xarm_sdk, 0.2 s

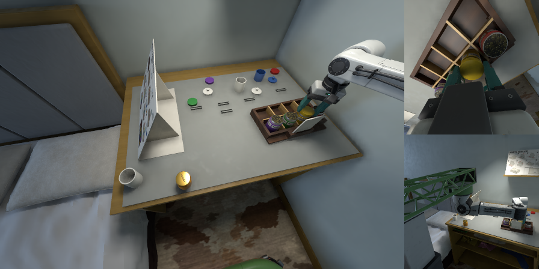R 804 -347 105, 0 0 -100, -55 -83 0, 54. Base. Head -12 58. Camera 510 181 541, 52 -11 -85, -21 -98 0
arm.set_servo_cartesian([804.2, -347.5, 104.8, -179.9, 0.1, -33.4])
arm.set_gripper_position(485)
base.move(0.0, 0.0, 0.0)
head.move(-11.9, 58.0)

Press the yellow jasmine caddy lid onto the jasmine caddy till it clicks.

arm.set_servo_cartesian([804.5, -346.9, 98.0, -179.9, 0.1, -33.4])
arm.set_gripper_position(359)
